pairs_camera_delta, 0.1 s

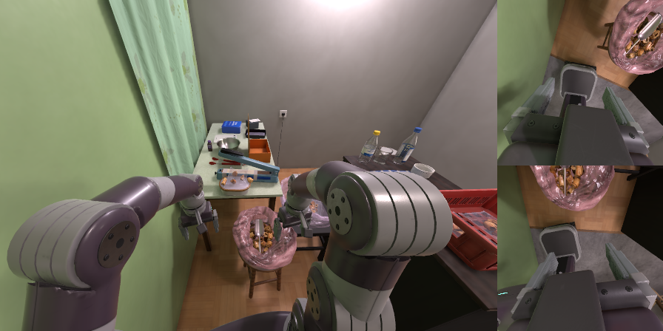R 149 238 593, 0 82 58, 96 -16 23, 94. L -170 239 600, 0 82 58, 96 -16 23, 94. Base. Head -16 35. Camera 1456, 0 -82 -58

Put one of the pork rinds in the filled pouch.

R: position x=-1 y=-20 z=-14 rotation rx=+0.0 ry=+0.1 rz=-0.1 | L: position x=+0 y=-20 z=-14 rotation rx=+0.0 ry=+0.0 rz=-0.1 | base forward=+0 left=+0 turn_left=+0.0
